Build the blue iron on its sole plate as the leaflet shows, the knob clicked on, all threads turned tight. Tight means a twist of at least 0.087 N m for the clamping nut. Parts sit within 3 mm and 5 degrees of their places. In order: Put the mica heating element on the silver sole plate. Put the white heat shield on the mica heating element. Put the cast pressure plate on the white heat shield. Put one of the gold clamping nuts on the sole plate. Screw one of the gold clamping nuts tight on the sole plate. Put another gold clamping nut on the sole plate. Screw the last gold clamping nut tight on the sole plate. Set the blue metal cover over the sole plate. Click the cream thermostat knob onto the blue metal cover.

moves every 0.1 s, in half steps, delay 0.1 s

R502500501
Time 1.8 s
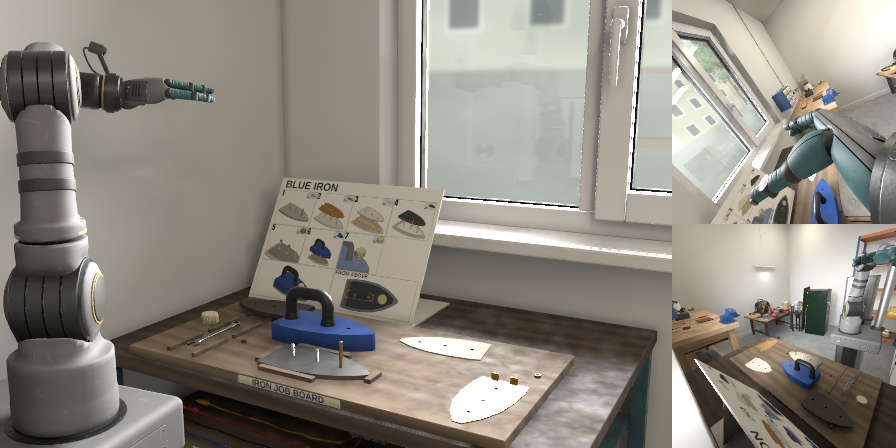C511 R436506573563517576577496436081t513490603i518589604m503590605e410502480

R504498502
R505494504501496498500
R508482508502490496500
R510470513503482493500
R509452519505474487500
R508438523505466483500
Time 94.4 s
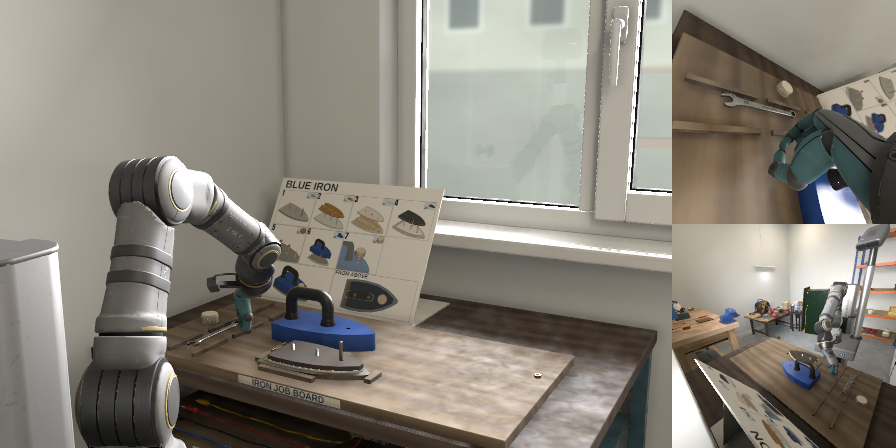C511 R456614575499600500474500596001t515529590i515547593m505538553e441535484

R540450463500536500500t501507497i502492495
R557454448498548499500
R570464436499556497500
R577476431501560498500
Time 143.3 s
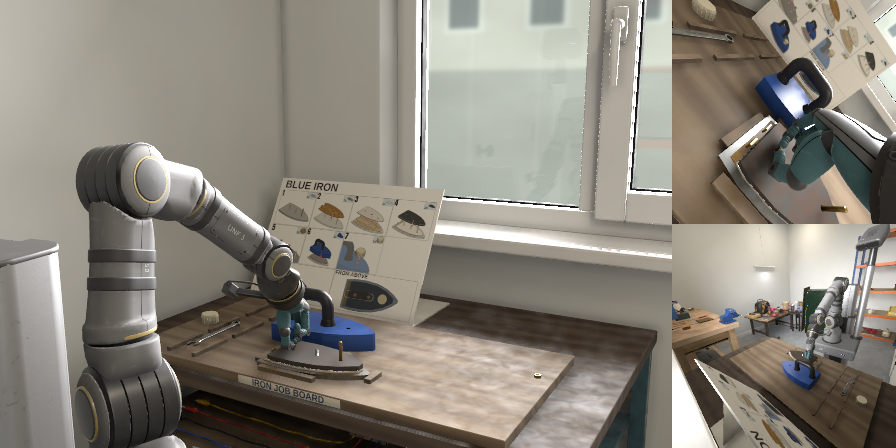C511 R480614553500600500540500592001t515528589i516547592m505536557e437529469

Rt500503499i501494497
Rt500504498i501493496m500500498
R503502499500520500500t501505498i502492495m500500498
R503504499500550500500t501506498m500501498e432512528
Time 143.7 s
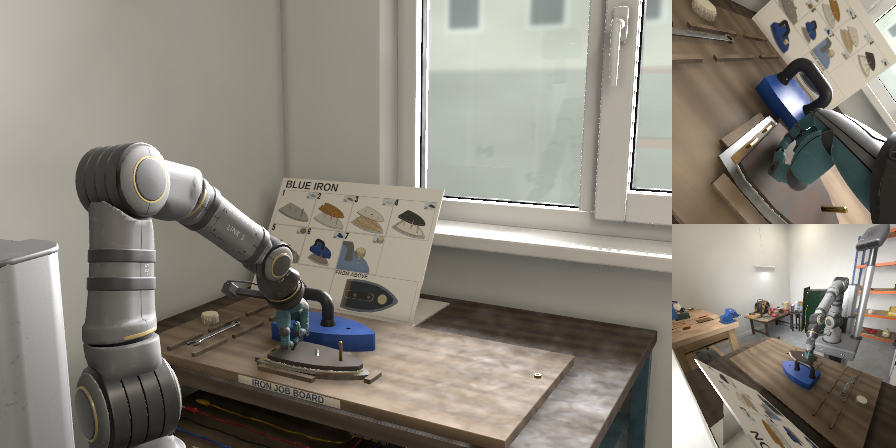C511 R481614553500600500541500591001t515528590i516546592m505536555e437530469

R503502497500580500500t501507497i502491494
R501500498500604500500t500508497i501490494
R501498498501620498500
R501498498502628496500i500491495
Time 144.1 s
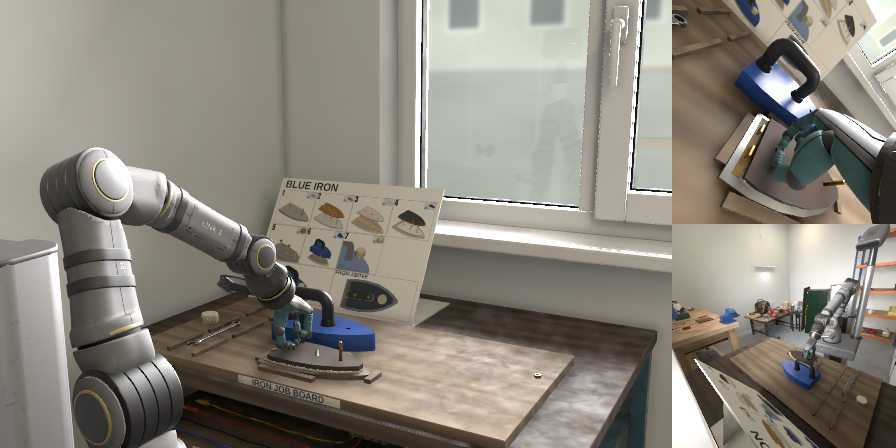C511 R481614552499600499577502563001t516528589i517546592m505537553e417536479

R501498498502624496500
R500500500502592496500
hold
hold
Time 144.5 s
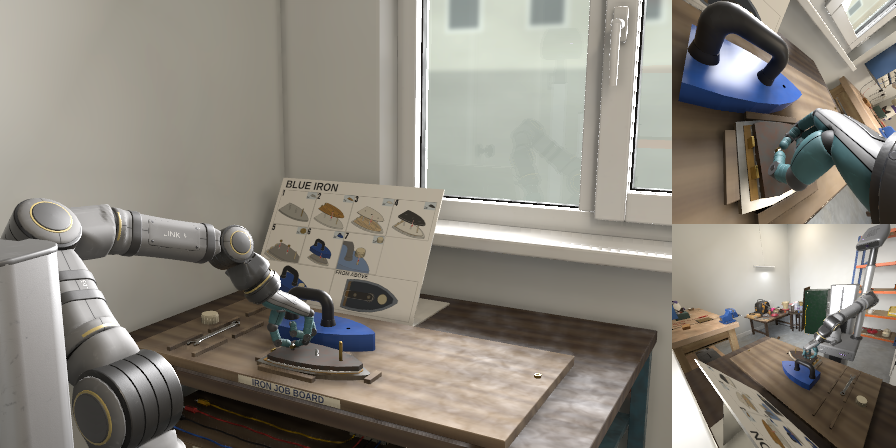C511 R481614552500600500599500515001t515528590i516546592m505537553e401553491

hold
hold
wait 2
R502502501500506500500
R502500501500540500500
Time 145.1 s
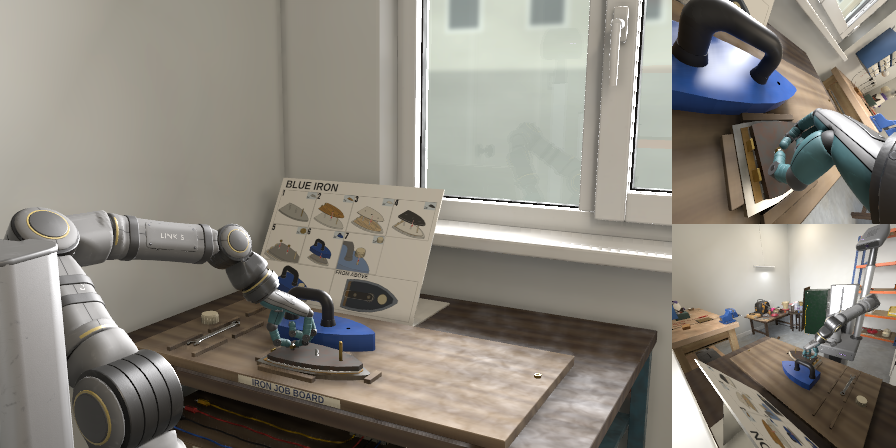C511 R480614552500600500599500511001t515528590i516546592m505537553e400555491

R502500501500578500500
R500502500500610500500
R500502500500626500500
R500502500500632500500
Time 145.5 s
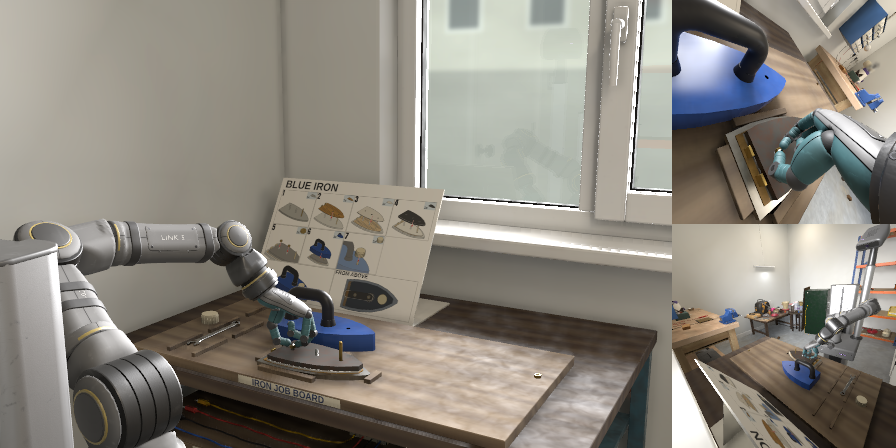C511 R480614552500600500597500474001t514528590i516546592m505537553e401564501

R500502500500634500500
R500502500499636502500e603550576
R498502499497630501500
R500502500497598501500
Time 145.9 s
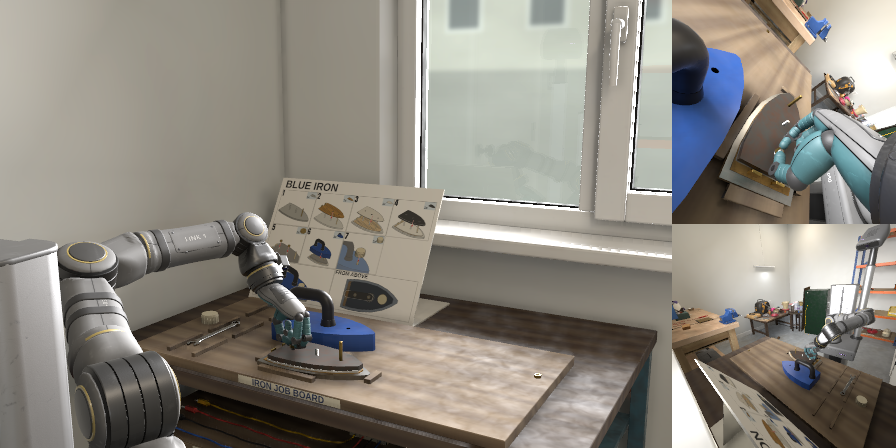C511 R480614552500600501558501418001t514528590i516546592m505537553e414572512

hold
hold
hold
hold
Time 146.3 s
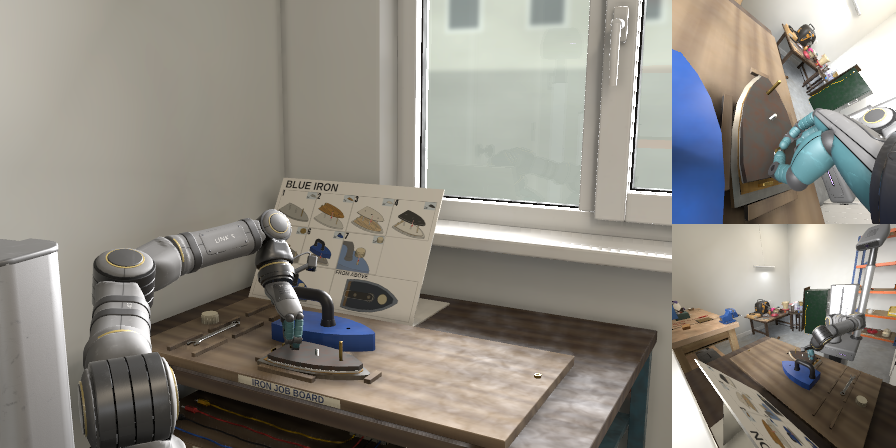C511 R480614552500600500528500404001t514528590i516546592m505537553e421574515

hold
R502500501
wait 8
Rt501504499i501495498
R503502499t500499500i500500501
Ri500501500e503492499
Rt500498500i500502500
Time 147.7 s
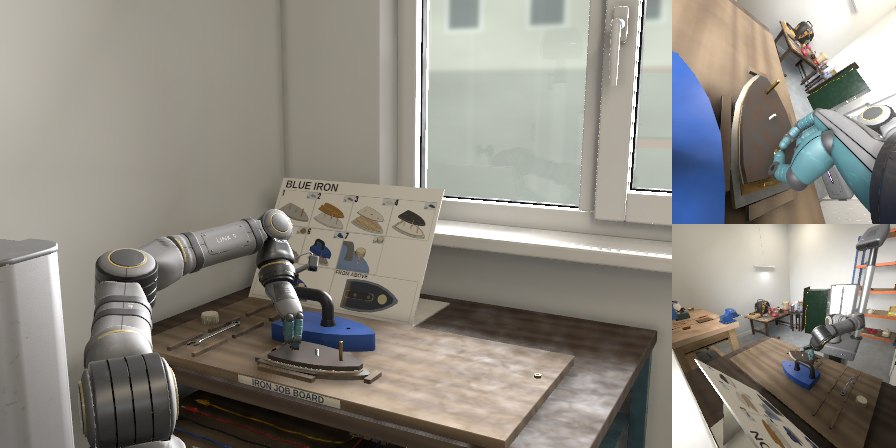C511 R480614552500600500527500404002t514528590i516546593m505537553e421574515

R503502499t500497500i500503499
Rt500496500i499504499
Rt500495500i499506499m500499504
Rt500498501i499505500m500499506
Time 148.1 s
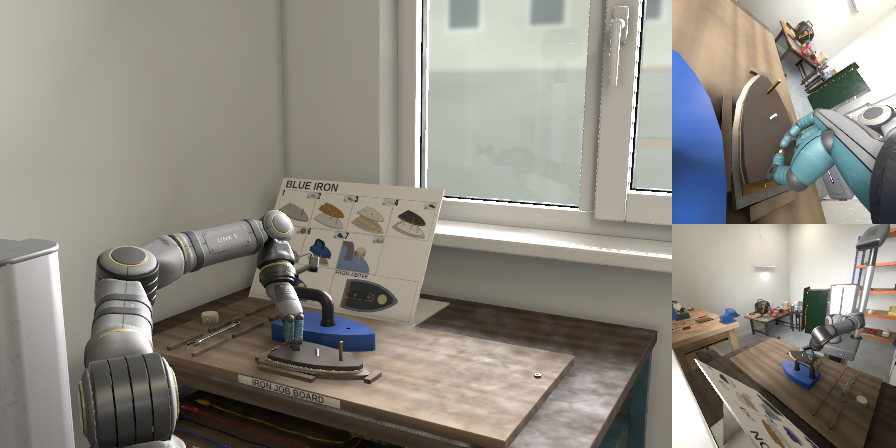C511 R480614552500600500527500404007t514524590i515550592m505537553e421573515

Rt500501501m500499506
Rm500500505
hold
hold
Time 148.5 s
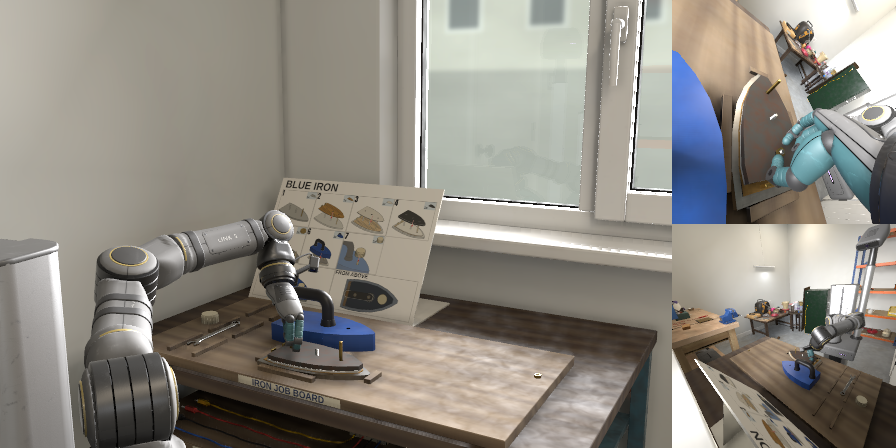C511 R480614552500600500527500404009t514524591i515554592m505536560e421573515

Rm500500501
hold
R503500499500472500500
R503500499500428500500e438472467
R503498499500386500500
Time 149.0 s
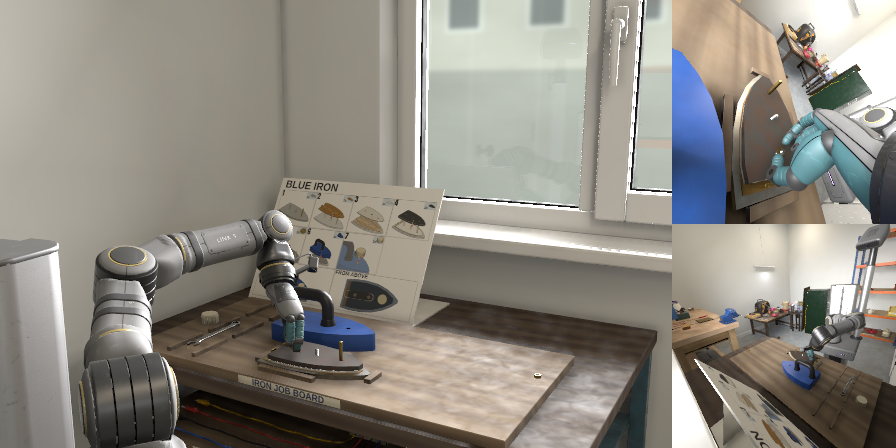C511 R480615552500600500538500407009t514524591i514555592m505536562e419572514

R503498499500360500500
R504498500500348500500
R504498500499344497500
R504500500499342497500
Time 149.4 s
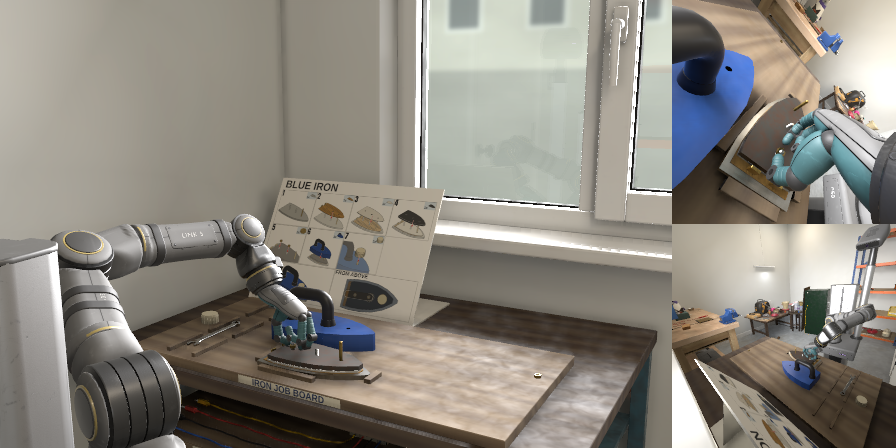C511 R481614552499600501590501457009t514524591i514555592m505536562e405562502

R502500501499342497500
R502502501501342498500
R502502501501344498500
R501504503501356498500
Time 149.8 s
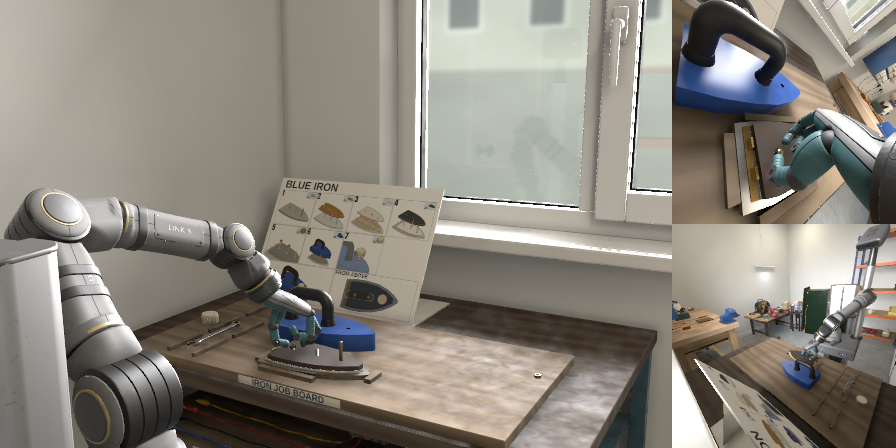C511 R481614552499600500593501537009t514524591i514555592m505536562e409542484

R499504502501374498500
R498502504503392499500
R498498504503402499500
R500494504503408499500
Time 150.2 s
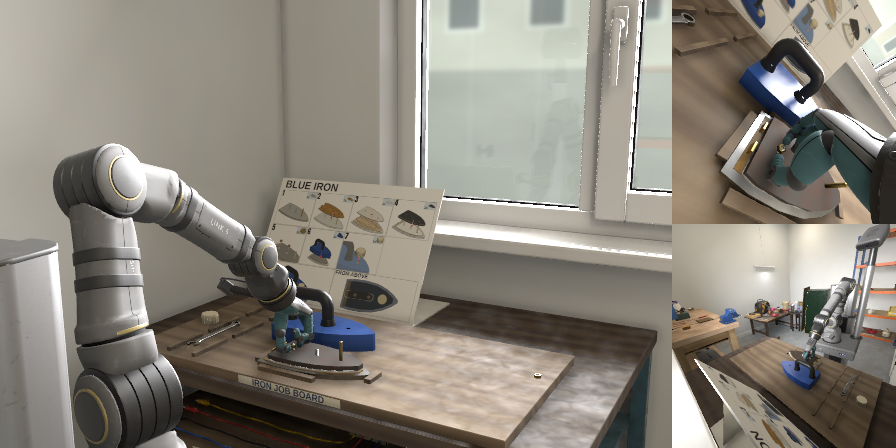C511 R481615552499600499553502585008t514524591i515554591m505536562e434530471

R501492503503410499500
R500494504502410501500
R500494504504396502500
R500496506504376502500
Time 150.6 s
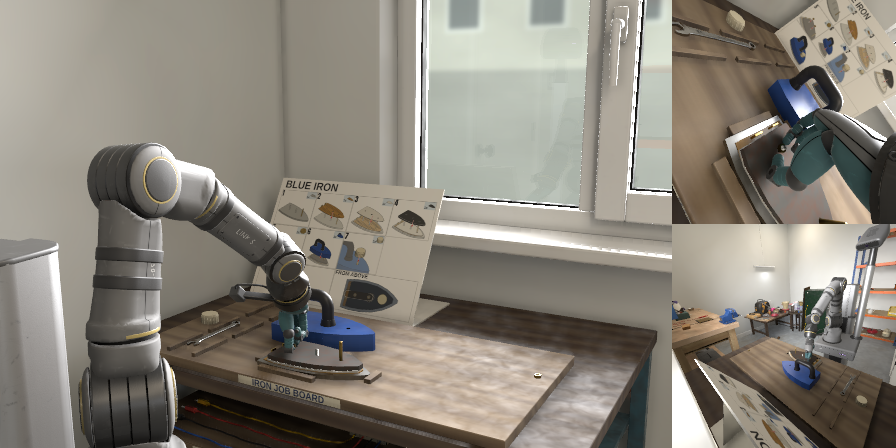C511 R480615552500600498509502600009t514524591i514555592m505536562e441530471

R500496506504360502500
R498498506504348502500
R497498501504344502500
R498500499503342503500
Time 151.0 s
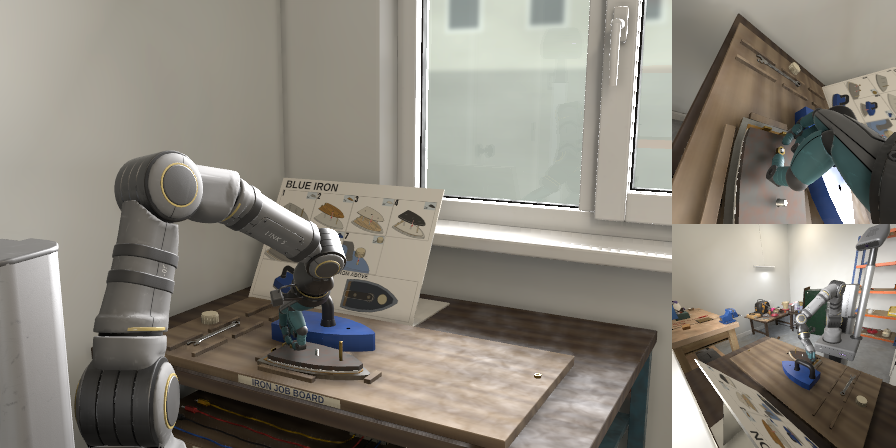C511 R480614553501600499439502579009t514524591i514555592m505536562e446536485

R497500497501342503500
R498502495498344504500
R498500495499344502500
R500500494499344502500
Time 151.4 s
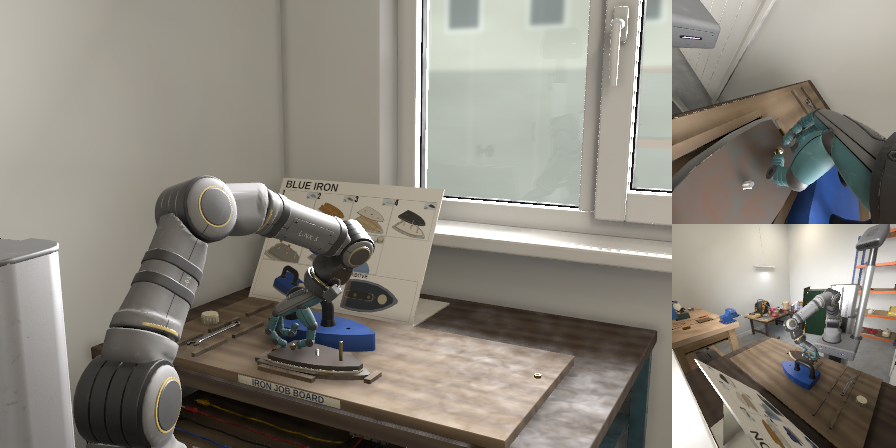C511 R480615553501600500400501508009t514524591i514555592m505536562e454547498

R500498496499372502500
R501498498499418502500
R501498498499460502500
hold
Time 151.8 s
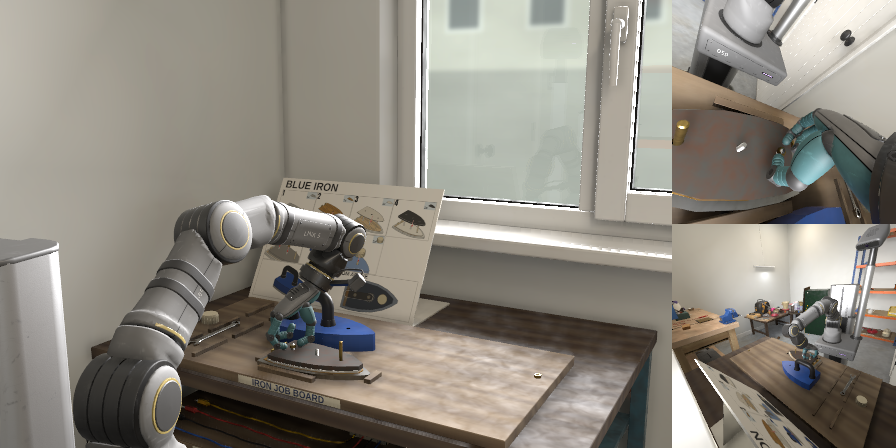C511 R479614552500600500411500455009t514524591i514555592m505536562e457554504

hold
hold
Ri500499500
Rt500505500i500495500
hold
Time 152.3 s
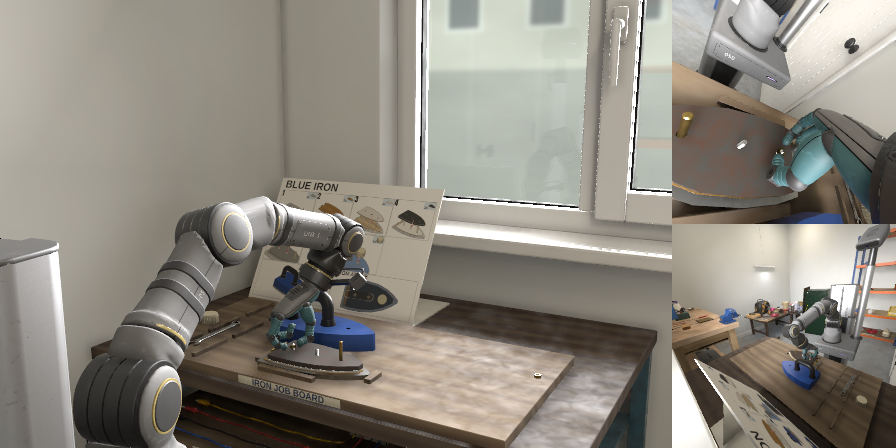C511 R479614552500600500411500453007t514525591i515553592m505536562e457555505

Ri501495500
Rt500497500i501495500
Ri501495500
Ri500495500
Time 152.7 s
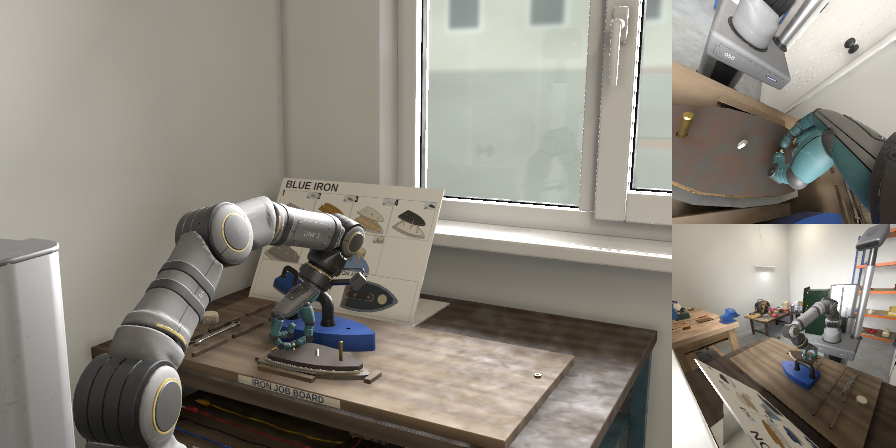C511 R479614552500600500411500454004t514525591i516547593m505536562e457554505

Rt500501499i500498499
Rt501505498i501496497m500501499
Rt501509496i502493494m500500497
Rt501507497
Rt501507497i501492495m500500497
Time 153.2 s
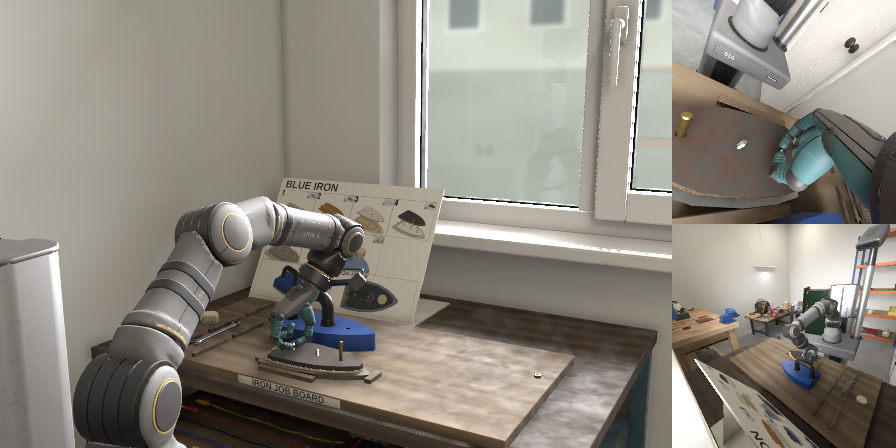C511 R479615552500600500411500454001t515528589i517546592m505536559e457555505

Rt501507498m500500497
R500498500
Ri502491495m500500497
hold
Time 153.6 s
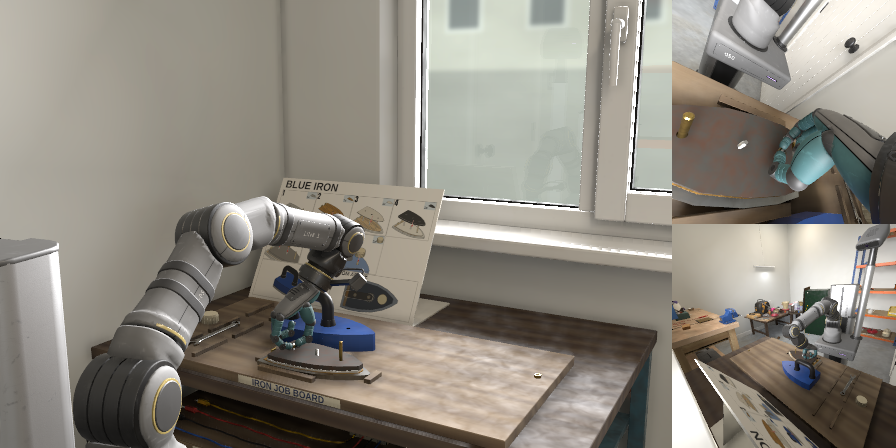C511 R480615552500600500411500454000t515528590i516546592m505536556e457554505

Re506500496
R500498500500524500500m500501498
R502498501500562500500
R502498501500598500500
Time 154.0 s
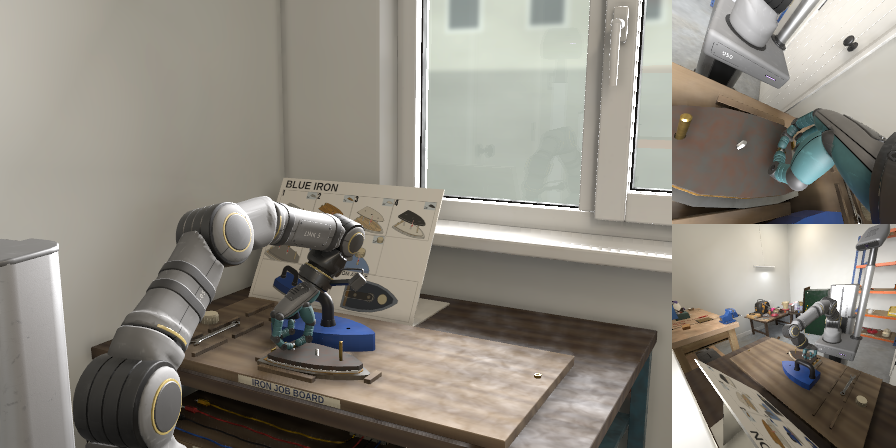C511 R479615552500600500407500462001t514528590i518545592m505537554e458553503

R501498503500620500500t501508497m500501499
R501498503499628502500t502508496
R503498503499632502500
R504498502499608502500
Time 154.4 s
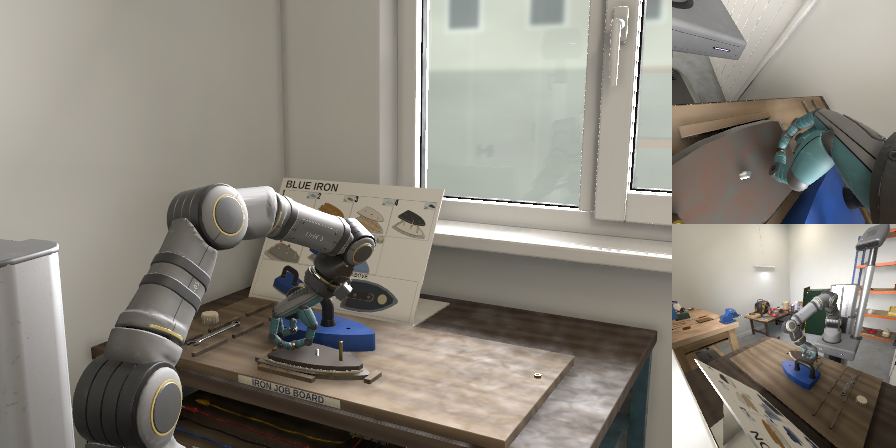C511 R480615553501600500403501525001t514528590i518545592m505538553e455544494

R504498502499572502500
hold
hold
hold
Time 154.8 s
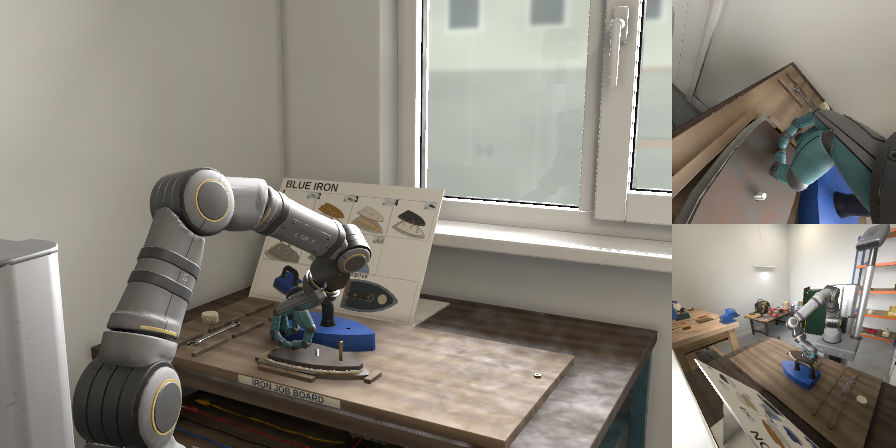C511 R480615553500600500416500554001t514528590i518545592m505538553e453540489

hold
hold
hold
R502498501500506500500
R504498502501540498500
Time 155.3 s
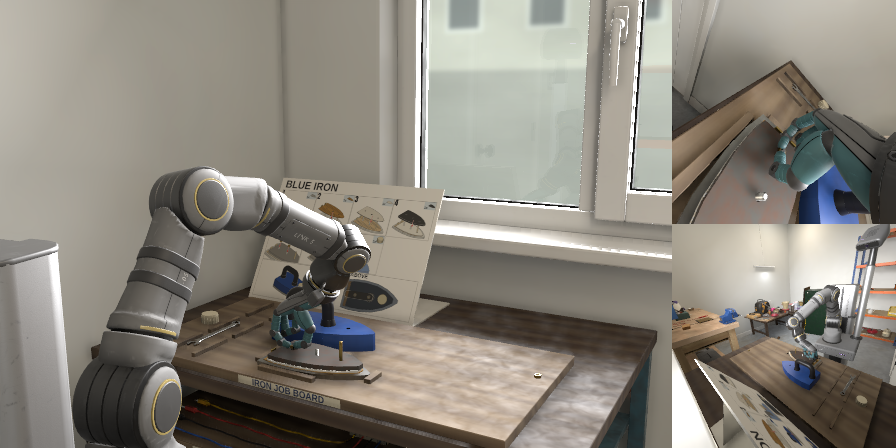C511 R480615553500600500416500555001t514528590i518545592m505538553e453539489

R504498502501582498500
R506498502500618500500
R506498500500636500500t503509496
R507498499500640500500
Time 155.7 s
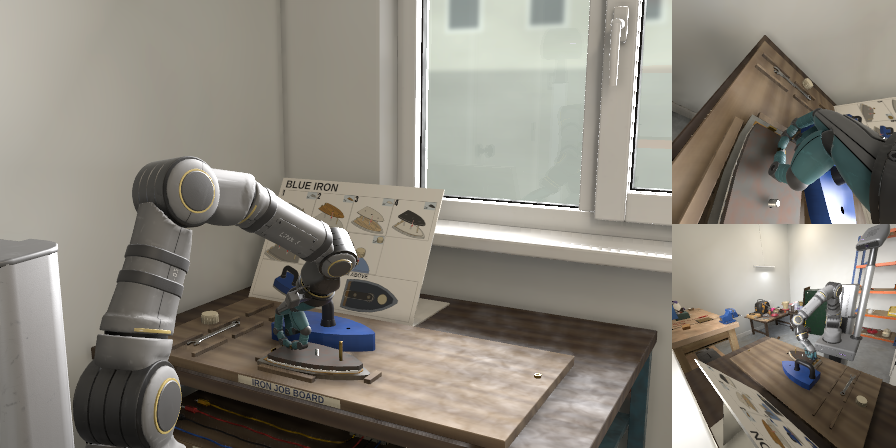C511 R480615553500600499452501588001t515528590i518545592m505538553e448534480

R506500496500638500500
R506498496502622501500
R505498498503604499500
R506496500504588500500t501508496i500490495
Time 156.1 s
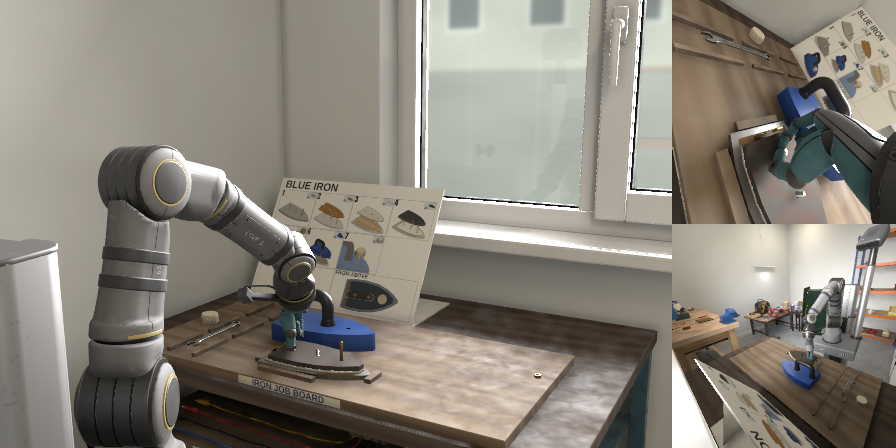C511 R480615552500600498517502598000t516531589i518545591m505538553e443530469

R506496500503580499500
R507496499503578499500
R508496497503578499500
R510496498503580499500i501493496e471502518
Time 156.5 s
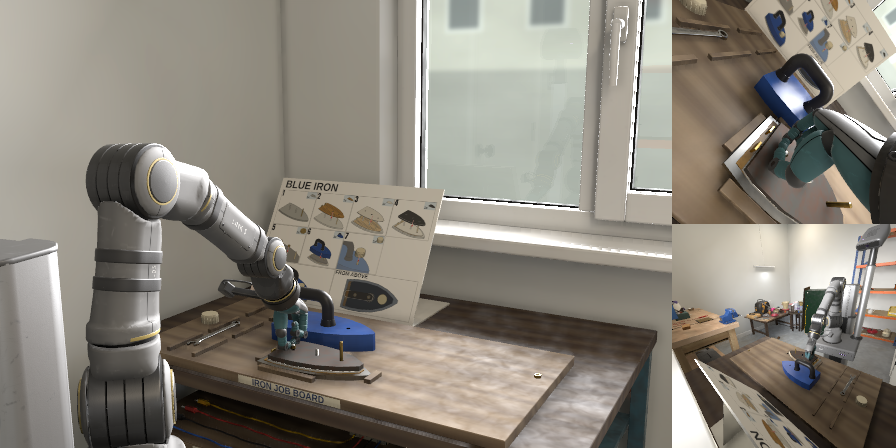C511 R479615553499600499555502583000t517533589i517542591m505538553e440529467

R510494496502588496500t499507497i502492495
R511494494500606496500
R511494494500626496500t499507497i502492495
R510494491500640496500t499507496
